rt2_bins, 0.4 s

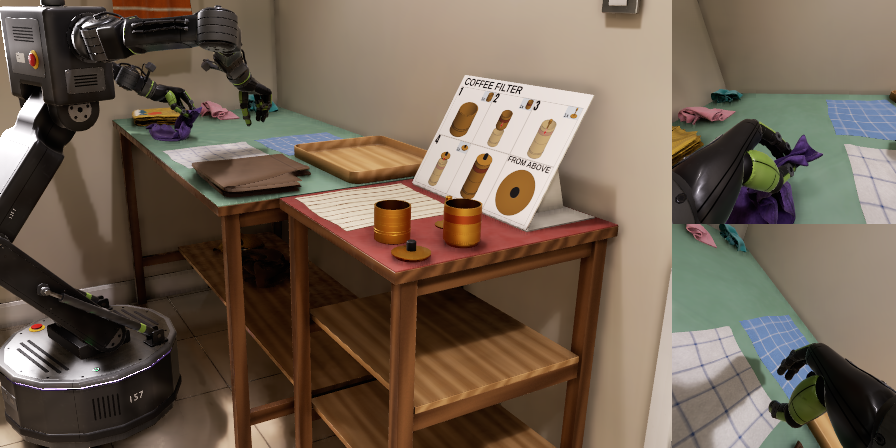R 468 -267 890, 8 2 -100, 98 18 8, 38, tips 15 20 125, 24 73 125, 6 74 125, -10 41 66, -21 39 59. L 475 78 864, 27 -53 -80, -96 -18 -21, 3, tips 20 -40 122, 24 -59 126, 7 -57 124, -10 -43 56, -22 -42 51. Base. Camera -856 -1862 1243, 69 66 -31, 69 -72 -1

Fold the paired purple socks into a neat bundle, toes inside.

0 128 128 128 128 128 128 152 128 128 128 128 128 128 128 128 128 128 128 128 128 128 128 120 146 114 102 90 106 255 128 128 128 128 128 128 128 128 128 128 128 128 128 128 128 128 128 128
